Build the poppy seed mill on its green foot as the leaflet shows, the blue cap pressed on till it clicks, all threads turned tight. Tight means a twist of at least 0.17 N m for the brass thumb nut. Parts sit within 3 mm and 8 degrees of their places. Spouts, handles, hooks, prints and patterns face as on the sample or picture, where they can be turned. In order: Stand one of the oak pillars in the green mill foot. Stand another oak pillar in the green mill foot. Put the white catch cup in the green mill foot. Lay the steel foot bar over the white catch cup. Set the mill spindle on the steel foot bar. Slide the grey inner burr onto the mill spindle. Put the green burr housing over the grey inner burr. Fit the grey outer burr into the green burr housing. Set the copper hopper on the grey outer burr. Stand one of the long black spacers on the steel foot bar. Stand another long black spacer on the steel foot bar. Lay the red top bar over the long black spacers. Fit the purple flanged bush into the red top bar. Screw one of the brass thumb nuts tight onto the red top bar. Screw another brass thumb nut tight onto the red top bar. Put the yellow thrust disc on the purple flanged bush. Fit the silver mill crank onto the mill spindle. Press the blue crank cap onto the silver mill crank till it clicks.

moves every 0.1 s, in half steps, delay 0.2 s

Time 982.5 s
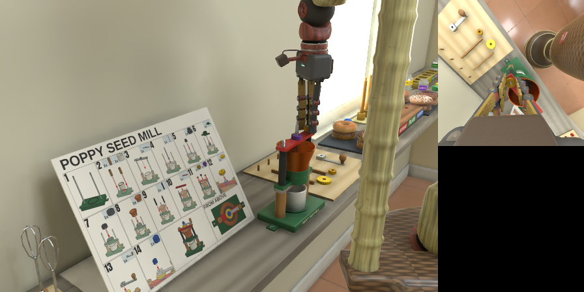C521 R555580501501600501506501400022e592453422

R498496496502618500500
R498496496502612500510
R500496496502574500500
R500496496502530500500
hold
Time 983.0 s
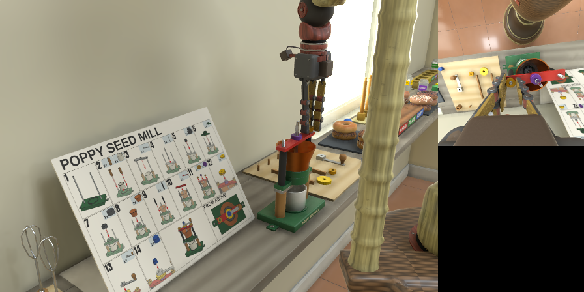C521 R555580501501600500423501437023e592453422

hold
hold
hold
hold
hold
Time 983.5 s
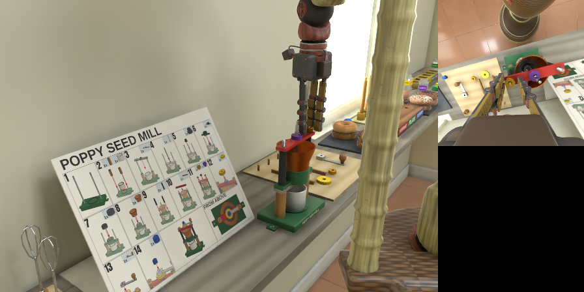C521 R554580501501600501423501437032e592453422

hold
hold
R502496498500454500500
R502496498500408500500
R502496498500384500500
R502496498498382500500
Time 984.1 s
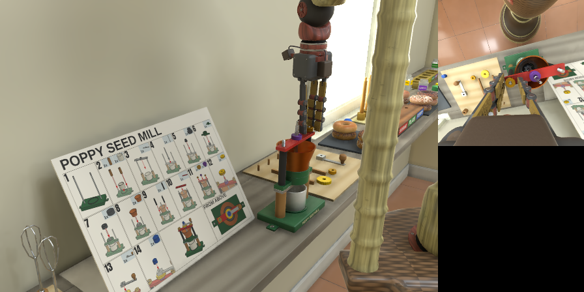C521 R554580501501600501437501423032e592453422

R502496498498380500500
R502498498498380500500
R502498496500382500500
R502496496500382500500
R502496496498380500500
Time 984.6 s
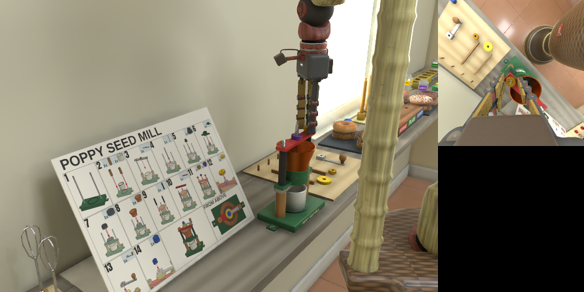C521 R554580501501600501534500406032e592453422

R502496498498380500500
R502498498498382500500
R502496498498382500500
R502496498498380500500
R502496498500380500500
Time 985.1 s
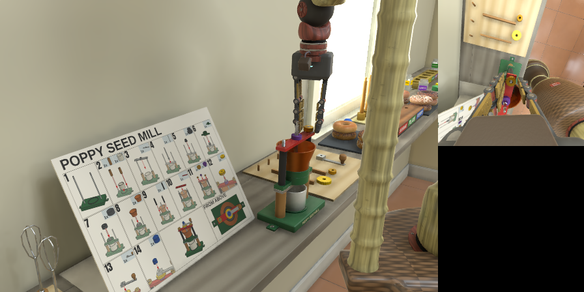C521 R554580501501600501598499482032e592452422

R502496498500382500500
R502496496498382500500
R502496498498380500500
R502498498498380500500
R502498498500382500500
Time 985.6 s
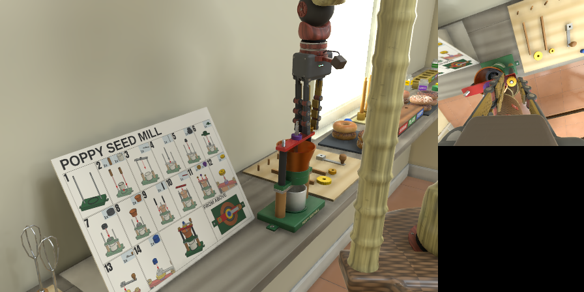C521 R554579501501600500565499576032e592452422

R502496498500382500500
R502496498500380500500
R502496496498380500500
R502498496498382500500
R502496498498382500500
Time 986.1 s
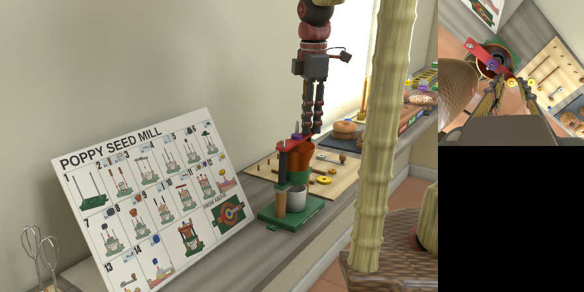C521 R554579501501600501467499594032e592452422

R502496498500380500500
R502496498500380500500
R502496496500382500500
R502496498498390500481
R502496498498426500500
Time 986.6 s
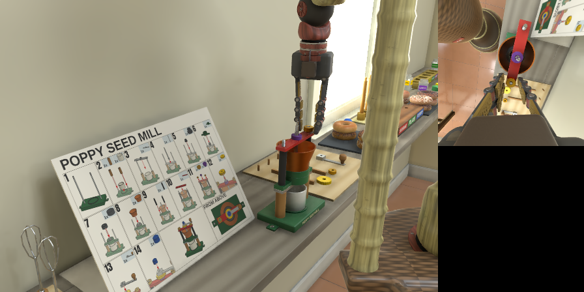C521 R554579501501600501400501509032e592452421

hold
hold
hold
hold
hold
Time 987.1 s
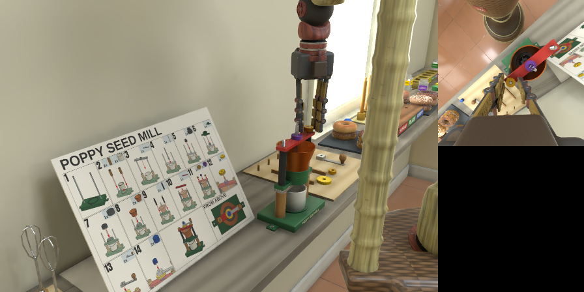C521 R554579501501600501403501477025e592452422

hold
hold
hold
R502498498502546500500
R502498498502592500500
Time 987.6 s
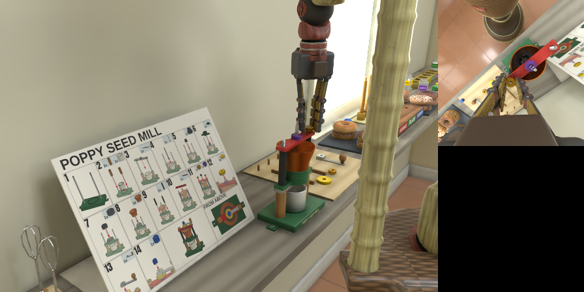C521 R554579501501600501403501477023e592452422

R502498498502616500500
R502498498502616500500
R502498496502618500500
R504498496504618500500
R504498496504618500500
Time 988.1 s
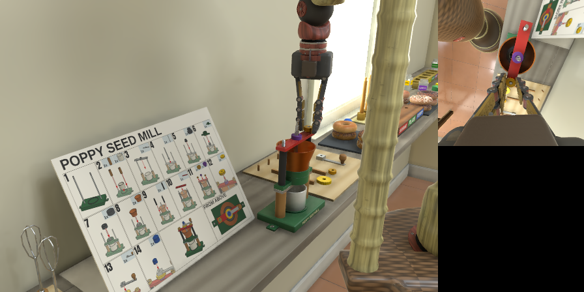C521 R554579501501600500416501555022e592452422

R504498496502618500500
R504498494502620500500
R504498494504620500500
R504498494504618500500
R504498492504618498500
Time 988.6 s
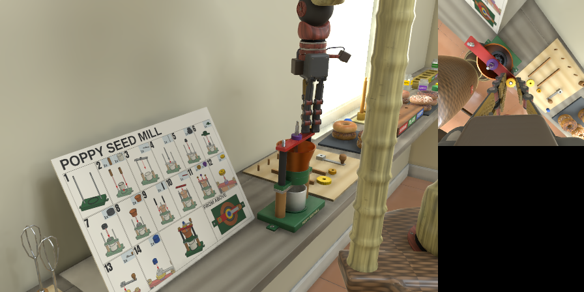C521 R554579501501600500505500600022e592452422

R504498492502618498500
R502498492502618498500
R502498492502618498500
R502498492502618498500
R502498492502618498500
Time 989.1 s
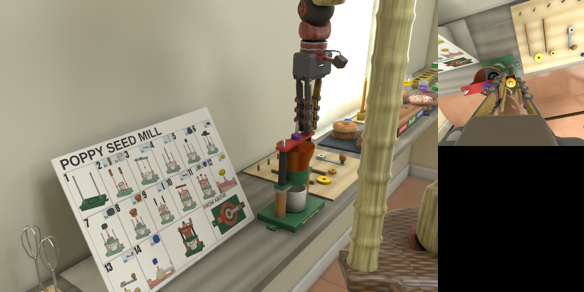C521 R554579502500600500588500547022e592452422

R500498492502618498500
R500498492500620498500
R500498492500620498500
R498498492500618498500
R498498494500618500500
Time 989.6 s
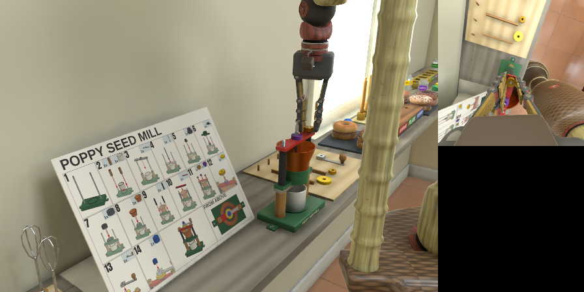C521 R555579502500600501585500448022e592452421

R498498494500620500500
R498498494500620500500
R498498494502622502500
R500498496502624502500
R504498494502624502500
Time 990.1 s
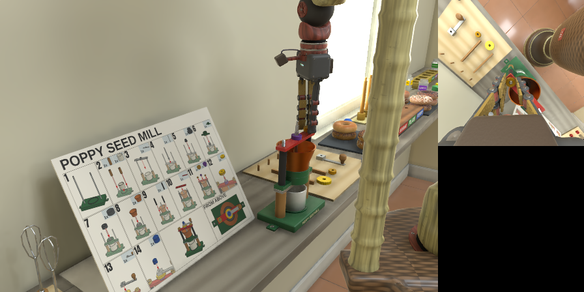C521 R554579501502600501501501400023e592452422

R504498494500618500500
R502498496500578500500
R500498496500536500500
hold
hold
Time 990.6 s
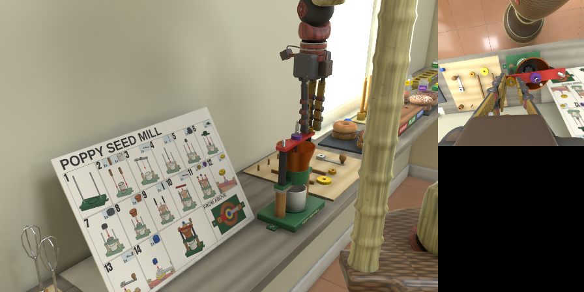C521 R554580501501600501426501432022e592453422

R502498494500504500510
hold
hold
hold
hold
R502498496
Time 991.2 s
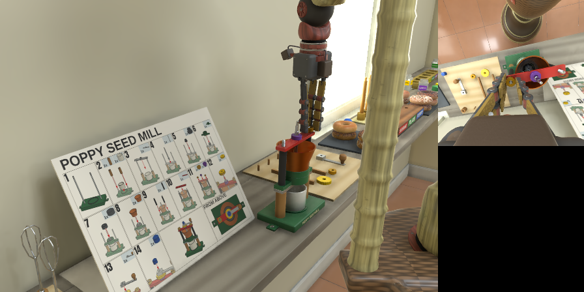C521 R554580501501600501425502433025e592452421

R502496500500496500500
R502496500500466500500
R502496498500430500500
R502496498500410500500
R502496496498408500500
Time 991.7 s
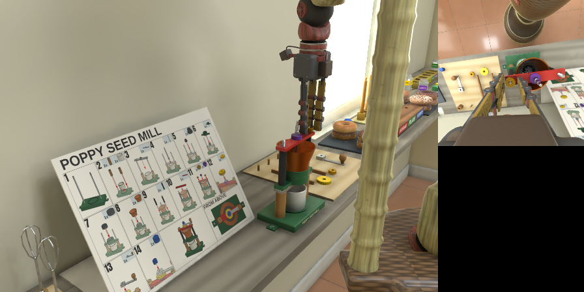C521 R554580501501600501449502414032e592453422

R502496498498408500500
R502496498498408500500
R502496498500408500500
R502496498500414500481
R502496496500442500500
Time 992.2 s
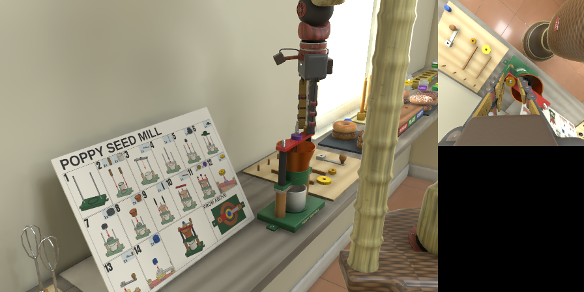C521 R554579501501600501519501402032e592452422

hold
hold
hold
hold
hold
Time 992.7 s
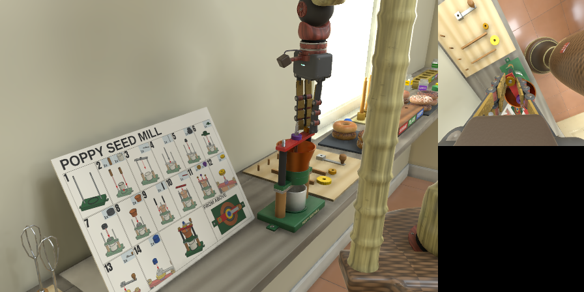C521 R554579501501600501543501410024e592452421

hold
hold
R504496496500534500500
R504496496500566502500
R502498496500586502500
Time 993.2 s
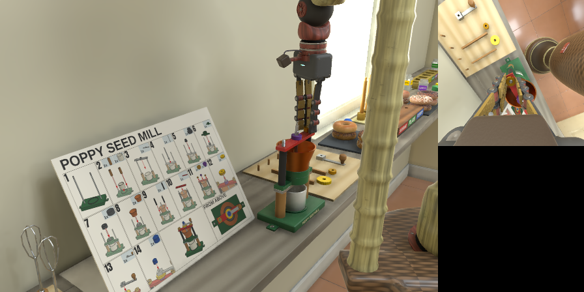C521 R554579501501600501532501405023e592452421

R500498494500584500500
R502498496500560500500
hold
hold
hold
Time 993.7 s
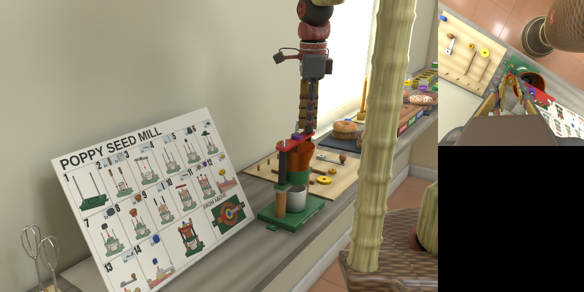C521 R554579501501600501488501401022e592452421

R502498496500506500510
hold
hold
hold
R502496498
hold
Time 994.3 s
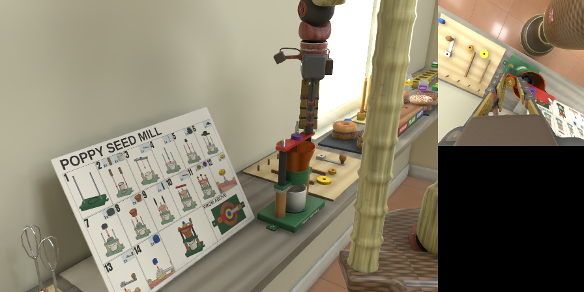C521 R554580501501600501486501401032e592452422

R502488498
R502474498
R504456500500494500505
R506440504500484500500
R511448513500466500500
R517474519500446500500
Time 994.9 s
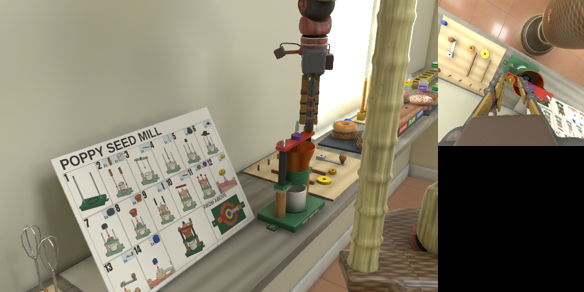C521 R555574501501600501488501401032e594451419

R523508525500430500500
R524528532500424500500
R526538530500422500500
R526540530502422500500
R526538528502420500500
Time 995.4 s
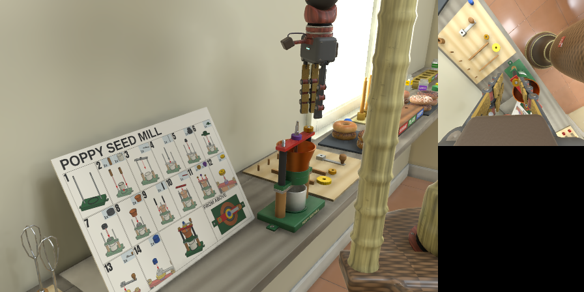C521 R559573508501600501540501408037e593452424

R526536530502420500500
R526536530500420500500
R526538532500422500500
R526540530502422500500
R526538530502420500500
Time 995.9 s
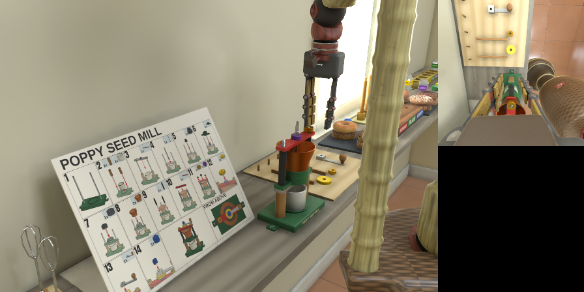C521 R566584517500600501592501462037e592456434

R526538530502420500500
R524538530502420500500
R524538530502422498500
R526538530502422498500
R526538530502420500500
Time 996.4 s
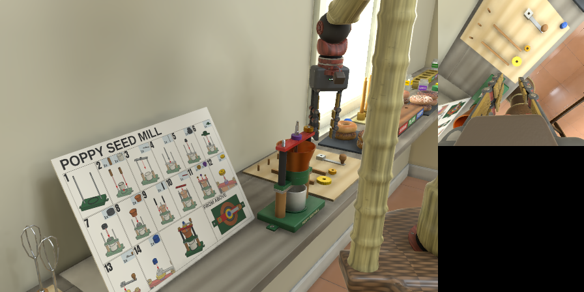C521 R572595525499600501595500530037e592461444

R526538530500420500500
R524536532500420500500
R526538532502422500500
R526538530502422500500
R526538530502420498500
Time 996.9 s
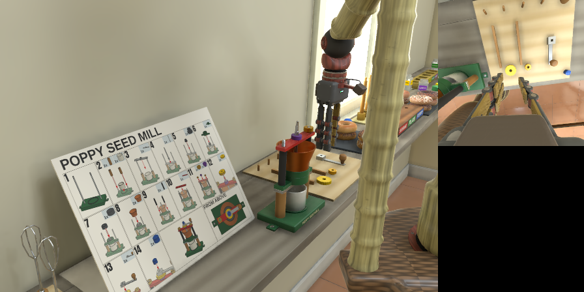C521 R577605533499600500560501580037e593468455

R524538530502420498500
R524540530502422500500
R522542527502428500500
R521542523502440500500
R513532513502458500500
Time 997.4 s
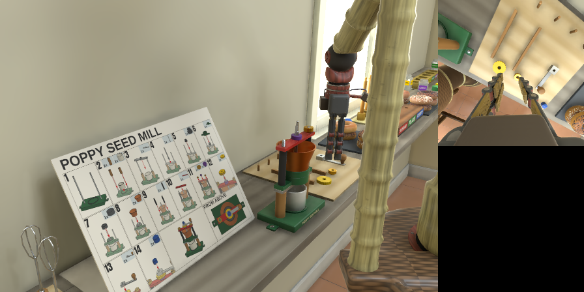C521 R583615541500600500495500600037e594475465

R508514504
hold
hold
R500496498500500500500
hold
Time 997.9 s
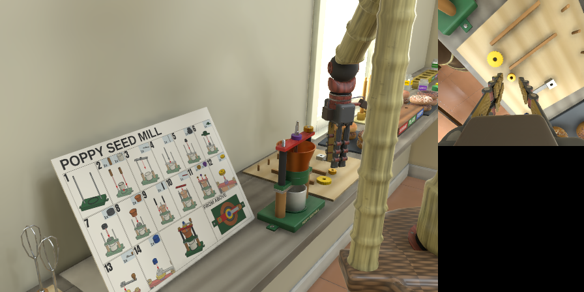C521 R585621544500600501471499596037e595478468

hold
hold
R502496496
R502500496
R502508498
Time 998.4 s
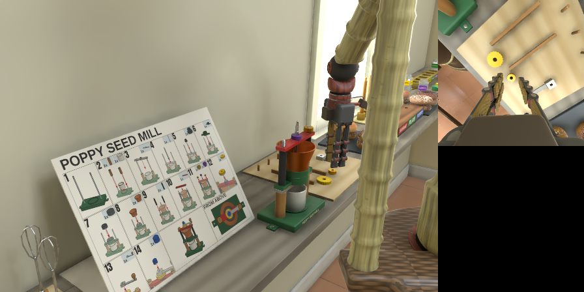C521 R585621544500600501471499596037e595478469

R502518498
R502528498
R500530498
R500526500
R502516498500500498476
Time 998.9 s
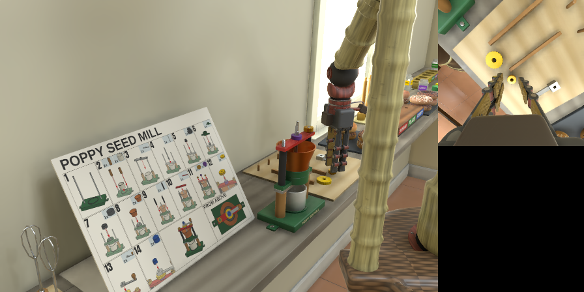C521 R585627544500600500471500596037e594482471

R502508496
R502502498502500500500
hold
hold
hold
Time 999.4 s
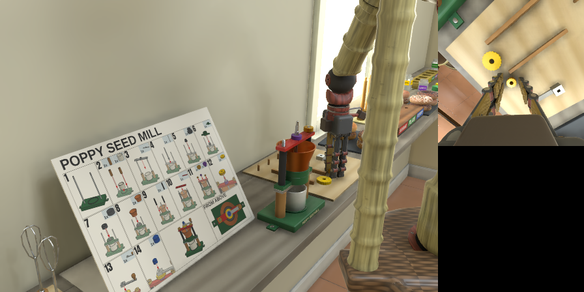C521 R585630544500600501471499596030e594483473

hold
hold
hold
R500486496
R500470496
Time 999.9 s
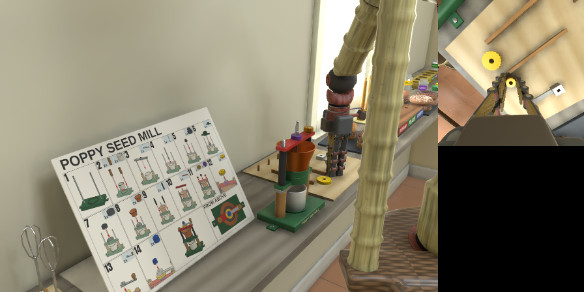C521 R585630544500600501471499596022e594483473

R502444498
R502426498
R502412498
R500408496498498500500
R493400488498492500500
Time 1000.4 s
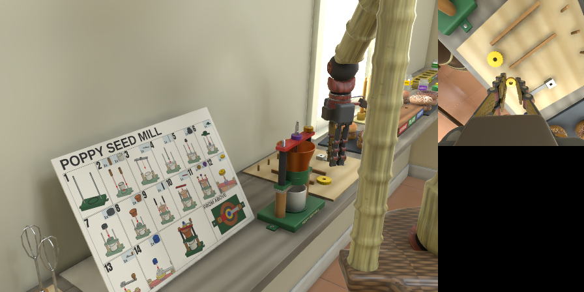C521 R585617544500600501471499596022e595476466

R483396477500482500500
R470396458500470500500
R461404444498462500500
R456422437498456500500
R454442435498454500500
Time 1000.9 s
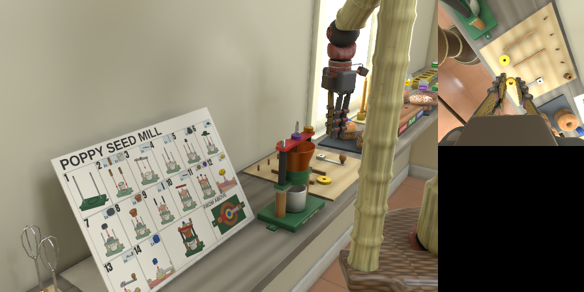C521 R580592536501600502454499589022e594463450

R454456435498452500500
R454458435498452500500
R454458435498452502500
R454456433500452502500
R454456433500452502500
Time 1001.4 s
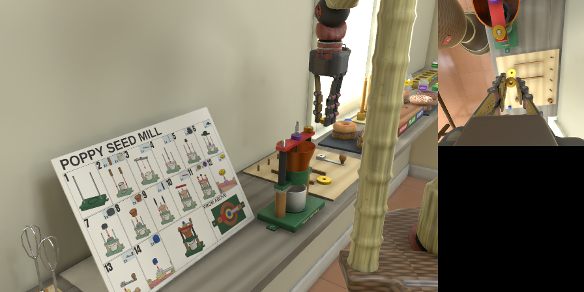C521 R567580520501600501422500563022e593456434

R454456433500454500500
R454456435498454500500
R454456437498452500500
R454456435498452502500
R454458435498454502500
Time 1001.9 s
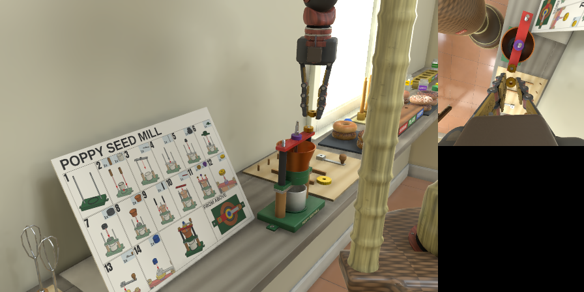C521 R555570504501600502403500526022e594451419

R454456435498454500500
R454458435498452500500
R454462435498452502500
R456472435498454502500
R459498441498458500500
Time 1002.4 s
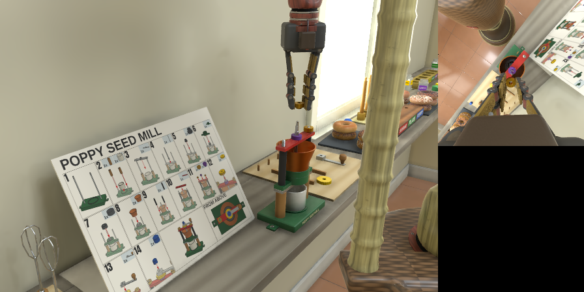C521 R543560488501600502401501485022e597448407

R465524450500464500500
R476544466500476502500
R489548481500488502500
R498532492498496502500
hold
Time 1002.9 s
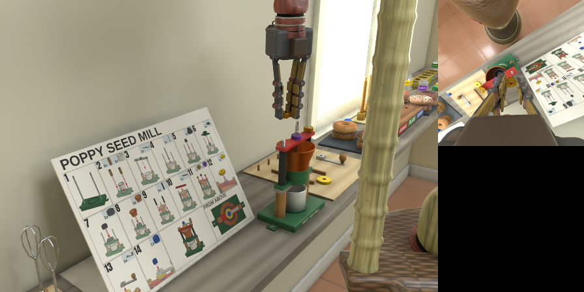C521 R535566477500600502409501460022e597449406

hold
hold
hold
R502506496
R502518496
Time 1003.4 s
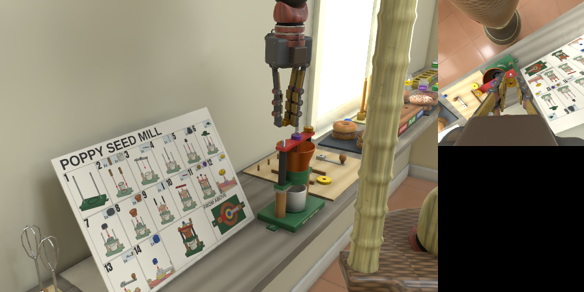C521 R535568477500600501409500459022e596449407

R502528494
R502530496
R502524496
R502516496
R502512496
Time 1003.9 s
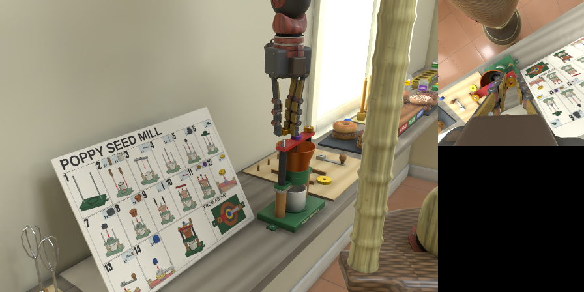C521 R535574477500600501409500459022e594450409

R502514496
R502516498
R502518496
hold
hold
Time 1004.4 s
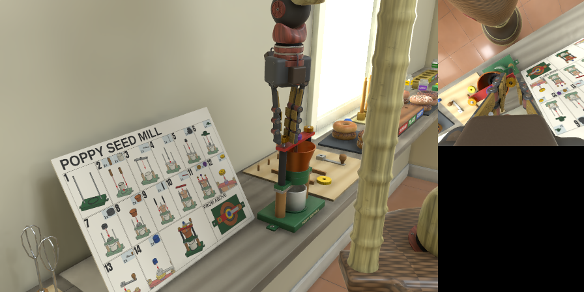C521 R535579477500600501409500459022e593451411

R502502496500546500500
R502502496500592500500
R502502496500616500500
R502502496500618500500
R502502496500618500500
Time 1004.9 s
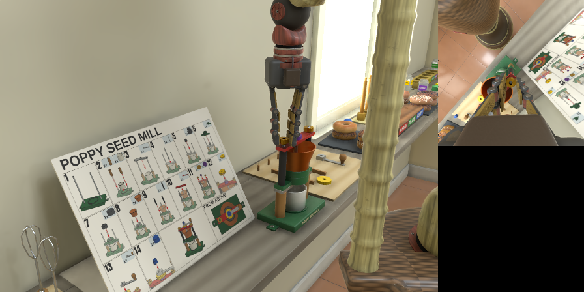C521 R535579477500600501400500508022e592451411

R504502494500618500500
R504502494502618500500
R504502494502620500500
R504502494500620502500
R504502494500618502500
